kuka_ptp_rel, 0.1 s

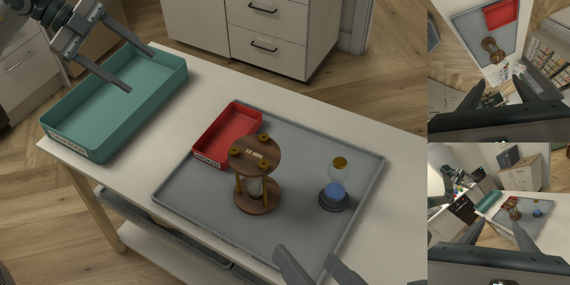R joints 31 48 -11 122 -75 76 5, 509 -175 423, 14 88 -46, 75 -39 -53, 78. L joints 9 63 20 132 -85 81 -37, 490 345 438, 50 -56 -66, 86 35 36, 79. Torso joints 859. Base. Camera 309 -376 1015, 27 60 -76, 84 -52 -11

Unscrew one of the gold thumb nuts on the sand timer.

R: PTP_REL {A1 -1.20, A2 -1.84, A3 -0.86, A4 -0.71, A5 -1.05, A6 -1.46, A7 -0.05}
R: GRIP(70.0)
L: PTP_REL {A1 5.87, A2 -1.28, A3 -7.35, A4 -0.23, A5 -4.22, A6 1.84, A7 -2.92}
L: GRIP(71.0)
